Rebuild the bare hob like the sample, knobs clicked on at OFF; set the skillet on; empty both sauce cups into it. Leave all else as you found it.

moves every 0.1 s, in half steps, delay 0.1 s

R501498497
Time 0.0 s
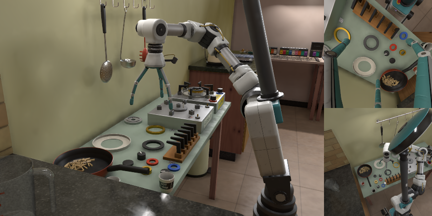C519 R492590533500600500468500405175t500404700i583548700m417548700e556526595

R501500497
Re499500503
Re501496502
Re503488501
R502500496e503484501
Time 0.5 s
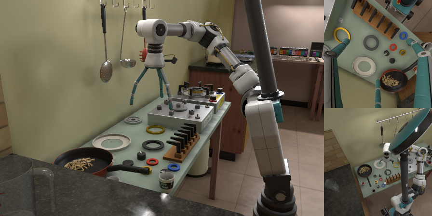C519 R492590533500600500468500405175t500404700i583548700m417548700e556526595

R501502497e504478499
Re504474499
Re506472498
Re503472498
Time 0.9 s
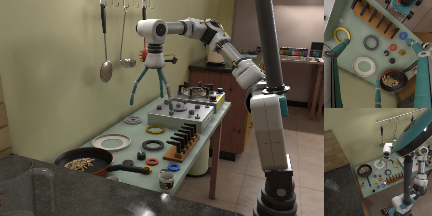C519 R492590533500600500468500405175t500404700i583548700m417548700e557522594

Re505470497
Re503470498
Re505468497
Re503470498
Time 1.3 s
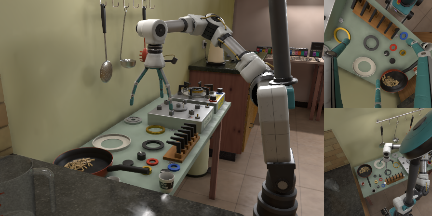C519 R492590533500600500468500405175t500404700i583548700m417548700e558516593

R502498499e503470498
R502496499e503470498
Re502470496
Re501474497
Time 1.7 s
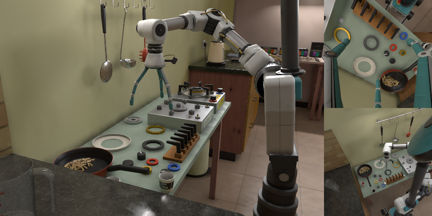C519 R492590533500600500468500405175t500404700i583548700m417548700e558510592

R501498497
R501496497e500488500
hold
hold
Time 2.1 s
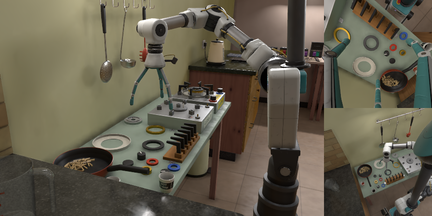C519 R492590533500600500468500405175t500404700i583548700m417548700e558506592

hold
hold
hold
Rt500495498i504503498m496502498
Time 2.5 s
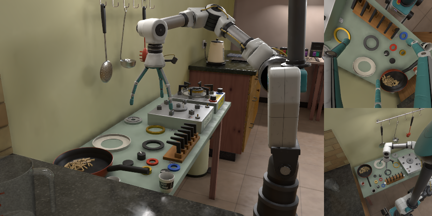C519 R492590533500600500468500405175t500404700i583548700m417548700e558506592

Rt500486492i512507492m488507492
Rt500478488i519511487m481511487
R501498497t500479487i519511486m481511486
Rt500487491i513507490m487507490
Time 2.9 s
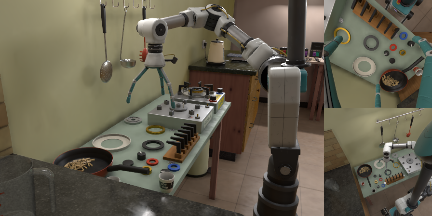C519 R492590533500600500468500405175t500384689i599557689m401557689e558505592

hold
hold
hold
R482504505502498503500t500503501i497498501m503499501
R459516514505496504500t500509505i492495505m508496505
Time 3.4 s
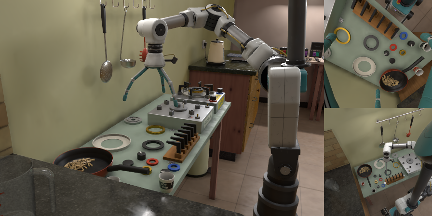C519 R492590533500600500468500405175t500377683i608562682m392562682e558505592

R429536527507494507500t500513508i489494508m511494508
R409554533509492511500t500511507i490495508m510494508
R398568538510490512500t500507505i490495508
R396574541511490514500t500505504i495497504m505497504
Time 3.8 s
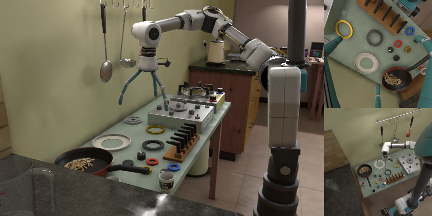C519 R482595537497600503471502404175t500390691i597556690m403556690e554509590

R396578541511490514500i496498503m505497504
R396580541511490514500t500509503i490494504m511494505
R397580540511490514500t500501500i499499501m502499501
R398582538513490513500e448556467
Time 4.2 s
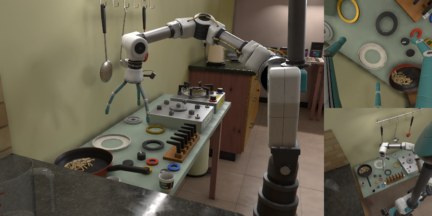C519 R464608545490599508476506403175t500397696i588551696m411551695e545517586

R401584538513490513500
R404584536513490513500
R420578531510492512500
R439566523509494511500
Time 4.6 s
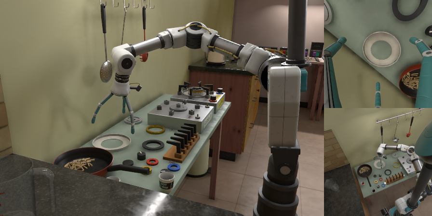C519 R447622552483598514481511402175t500396695i590552695m410552695e536526580

R465540513
R486518504
hold
hold
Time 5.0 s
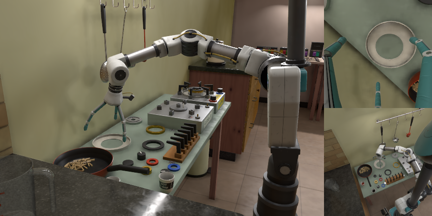C519 R438630555479596517483514402175t500396695i590552695m410552695e532533576

hold
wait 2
R502494496
hold
hold
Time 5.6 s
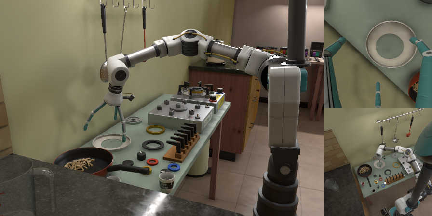C519 R438630555478596517483514402175t500396695i590552695m410552695e532533577

R502496496
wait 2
R502512496
R502528499
R502538499
R503534498
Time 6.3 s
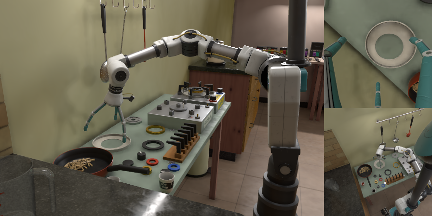C519 R438632555478596517483514402175t500396695i590552695m410552695e532534576

R511520491
R522508483
R529502479
R532498477
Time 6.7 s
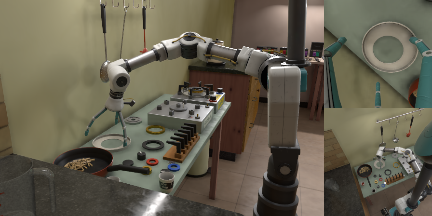C519 R439637554478596517483514402175t500396695i590552696m410552695e532535577

R532498477i501501499
R532498477
R532498477
R531496478i502501499e507484503
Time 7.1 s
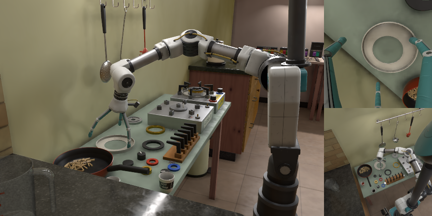C519 R444637551478596517483514402175t500396695i589552695m410552695e533533578

R524486482
R517476486499498498500i502501499
R513476487495494492500
R510484486490490485500i501500500
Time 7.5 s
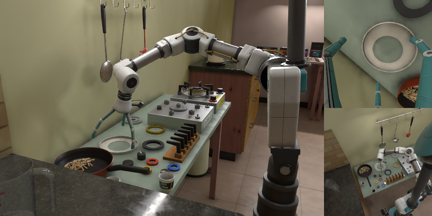C519 R449636548478596517483514402175t500396695i590552695m410552695e534529578

R511500483485486477500
R511512481480484470500
R510516482480484470500
R509516485481484474500
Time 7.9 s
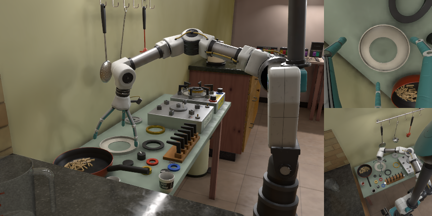C519 R451635545488599509491508401175t500396695i591552695m410552695e534533579

R505512490
R506506494493494493500
R502500496
hold
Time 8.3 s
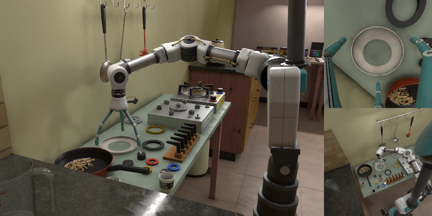C519 R452638543499600500499500400175t500396695i591552695m410552695e532540578

hold
hold
R499508498t500505503i495497503m503498502
R496520501503500501500
R497532502t500505503i495498503m503498503
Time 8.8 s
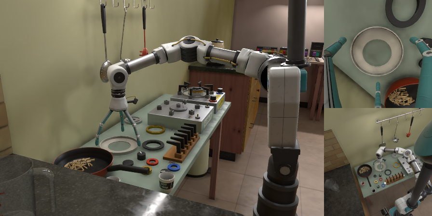C519 R452638543500600500499500400175t500397696i590552696m411552695e532540578

R498532501m502499502
R500522500t500503501i497498501m502499501
Rt500501500i500499500m502499501
Rt500499500
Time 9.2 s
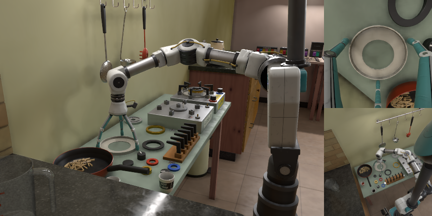C519 R452643544500600501499501400175t500403699i584549699m414550698e531543577

Rt500499500i501501500
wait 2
Rt500506501i496498501m505497501
Ri491495501m509495501
Rt500505500i494497500m506497500
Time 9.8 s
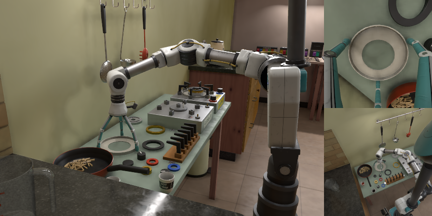C519 R452644544500600501499501400175t500406700i582548699m418547699e531543577

Rt500503501i496498502m504498502
Rt500512503i486492505m515492505
Rt500520505i475485507m526485507
Rt500522505i471483507m529483506
hold
R502496496
R501490497
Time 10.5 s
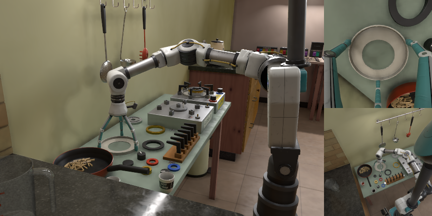C519 R452644544500600501499501400170t500409700i580546700m421546700e531543577

R504476499
R508456505500498500500
R523438521500490500500
R546428549500480500500
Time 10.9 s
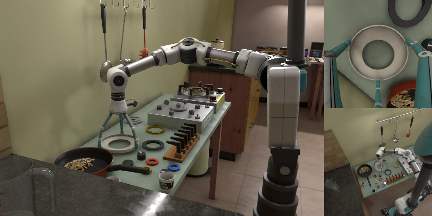C519 R452640544500600501499501400170t500409700i580546700m421546700e531542578

R567428573500472500500
R582434593500470500500
R586442596500468500500
R588448598499468498500e591472584
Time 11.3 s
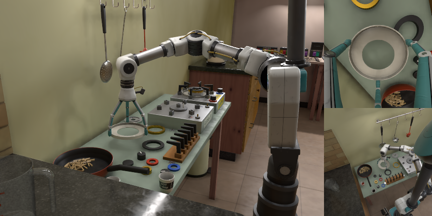C519 R462629556499600501514501401170t500409700i580546700m421546700e541534589

R589450600501466497500e593476578
R589454600501466497500e596478574
R590456599502466499500
R591460600502468499500
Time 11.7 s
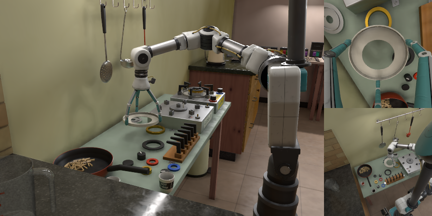C519 R477621573499600500533501406170t500409700i580546700m421546700e557529603

R590460601500468500500
R590462601500468500500
R590464601500468500500
R591466603502468499500
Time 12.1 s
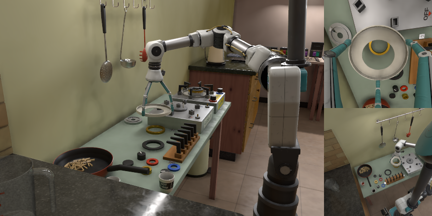C519 R492616591499600500550501414170t500409700i580546700m421546700e575529614

R593470602501468497500e605518537
R593472602502468499500e603520531
R593478602502468499500e603526526
R593480602502468499500e602530522
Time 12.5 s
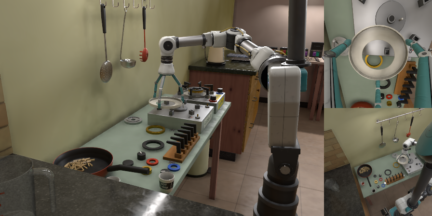C519 R507611608499600500565501424170t500409700i580546700m421546700e594531621

R589498600502468499500e592534517
R579520589501470497500e578542514
R560546566502476499500e553550511
R536560536
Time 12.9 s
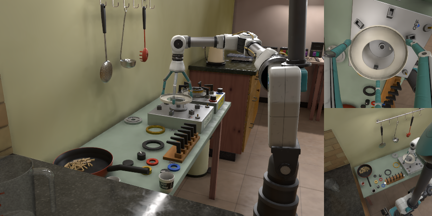C519 R521612625499600500578501437170t500409700i580546700m421546700e610537624

R515556512
R503534501
hold
hold
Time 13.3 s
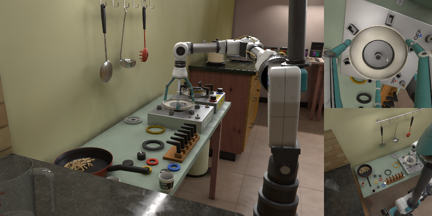C519 R524621628499600500580501441170t500409700i580546700m421546700e614542625

R502496496
hold
R502496496
R501502497
R501508497498500501500
R501514497
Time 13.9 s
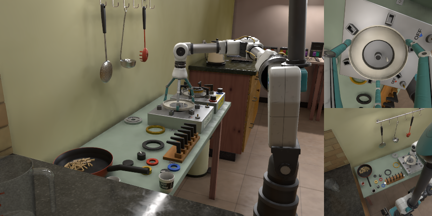C519 R524621628499600501580501441170t500409700i580546700m421546700e614543625

R502516496
R502516496
R502516496
R501510497
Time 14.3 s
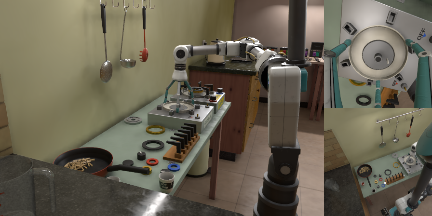C519 R524625628499600500580501441170t500409700i580546700m421546700e614543625

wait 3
Rt500516504i480488505m522488505
Rt500505501i493496502m507496502
Rt500499500i501500500m499500500
Rt500499500i501500500m499500500
Rt500498500i501501500m499501500
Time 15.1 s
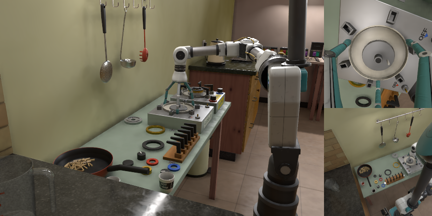C519 R523626628499600500580501441174t500407699i581547699m419547699e613544625

Rt500498500i501501500m498501500
Rt500495499i504502499m496502499
Rt500490495i509505495m491505495
R502490496t500507500i494496500m506497500
R502476496t500511502i490494502m509495502
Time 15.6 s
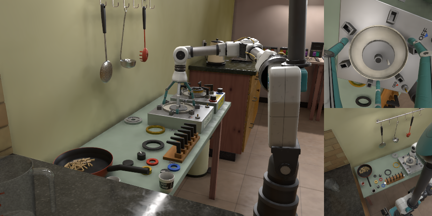C519 R523626628499600500580501441175t500399696i588551697m413550697e614544625

R501464497t500506503i494496503m506497503
R501458497t500504502i496497502m504497502
R502462499t500511502i487492503m513492503
R501474497t500512502i486492503m514492503
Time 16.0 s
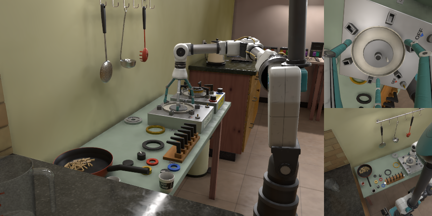C519 R524621628499600500580501441166t500411700i578544700m423545700e614543625

Rt500498499i502501499m498501499
Rt500498498i503502498m497502498
Rt500505499i498499498m502499498
Rt500511500i492495499m508495499
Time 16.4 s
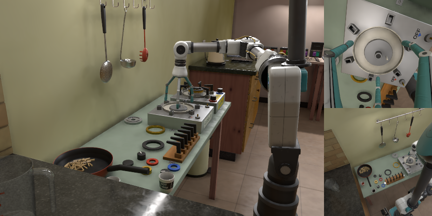C519 R523619628499600500580501441154t500416700i572541700m428541700e614543625

Rt500506500i496498500m504498500
Rt500520502i499500500m501500500
Rt500523502
Rt500523501
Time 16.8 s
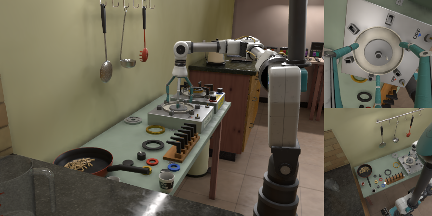C519 R523619628499600500580501441131t500436701i566538700m434538700e614543625

Rt500523499
Rt500522498
Rt500518498
hold
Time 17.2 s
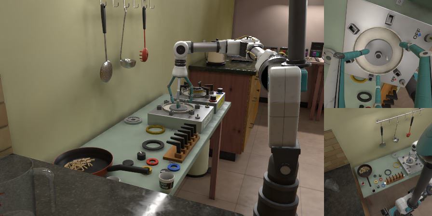C519 R523619628499600500580501441111t500467700i566538700m434538700e614543625

hold
hold
R491478497499494503500
R475462495500488507500
R440458492500476514500
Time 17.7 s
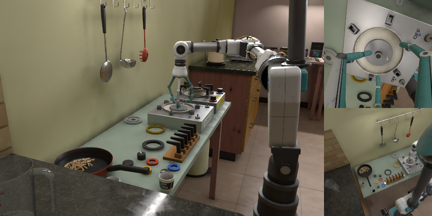C519 R523619628499600500581501441107t500473700i566538700m434538700e614543625

R409468488499468520500e452482496
R386486486499460524500e436482494
R376500485500458526500
R376510485502458529500
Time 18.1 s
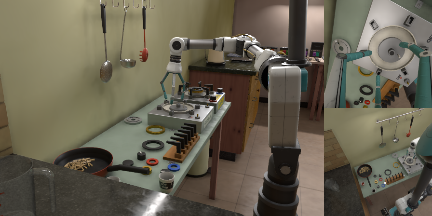C519 R510613626489599498589508455107t500473700i566538700m434538700e607540625

R376518485505458530500
R376524485505458530500
R379528486508460531500
R379534486508460531500
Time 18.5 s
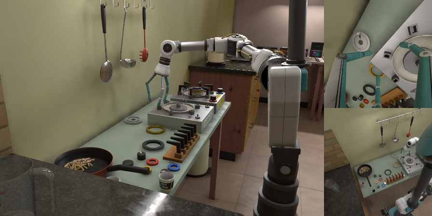C519 R488616624475597495595523478107t500473700i566538700m434538700e596540623

R381540486511460531500
R386550486512460530500
R393558486512464530500e437548484
R420564490512470526500
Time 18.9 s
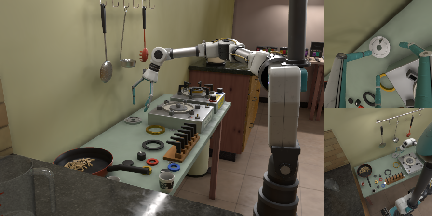C519 R467622622461592492592539501107t500473700i566538700m434538700e584546621

R448562493509480521500
R476544496506488513500
hold
hold
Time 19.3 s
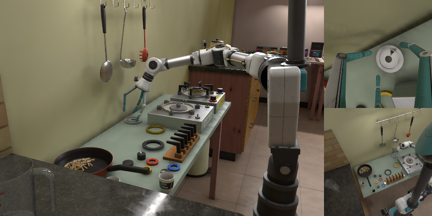C519 R455633621452587490586549516107t500473700i566538700m434538700e578552619

hold
hold
R503510498
R503522498
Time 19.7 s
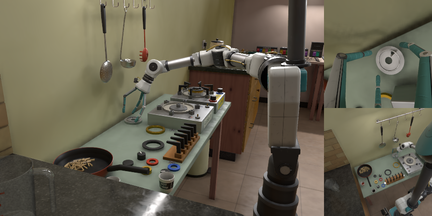C519 R455634621451587490585550517107t500473700i566538700m434538700e578553619

R503532498
R501530497
R502522496
hold
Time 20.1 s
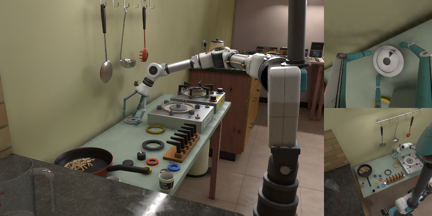C519 R455639621451587490585550517107t500473700i566538700m434538700e578555619

R502504496
hold
Rm500503500
Ri499502499
Rt500501500i495498500m505498500
Ri491495500m510495500
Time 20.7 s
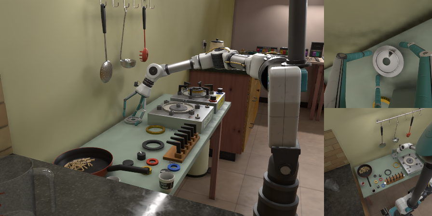C519 R455639621451587490585550517106t500473700i566538699m434537700e578556619

R503502498i488493500m511495500
Ri488494500m511495500
R503498498i489494500m511494500
Ri499500500m511494500
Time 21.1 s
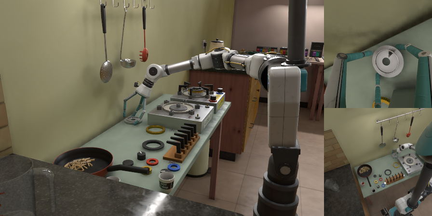C519 R455640621451587490585550517088t500474700i554531699m445531699e578556619

Rt500504499i494497501m506498501
Rt500510497i485493500m513494500
Rt500515495i476488499m521490499
Rt500512496i475488498m523489498
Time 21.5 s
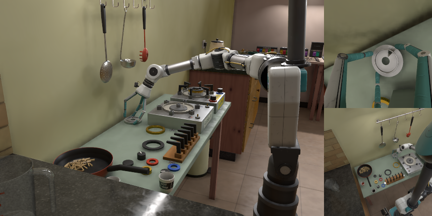C519 R455640621451587490585550517082t500479698i554529699m447528700e578556619

hold
Rt500502500m523493499
R501492497
R501488497
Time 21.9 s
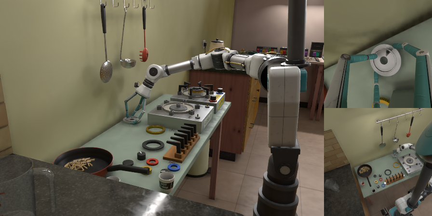C519 R455640621451587490585550517070t500491694i553523699m447523699e578556619

R504474495
R509454492
R515434490499504498500
R520418490497510495500
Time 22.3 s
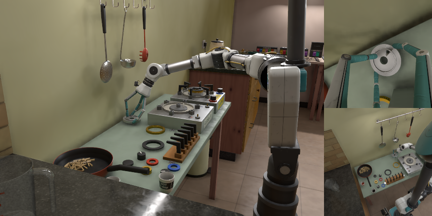C519 R455637621451586490585550517070t500491695i553523699m447523700e579555619

R524418494495520492500
R530430495493530485500
R535448499491538482500
R540460500490542480500e505460497
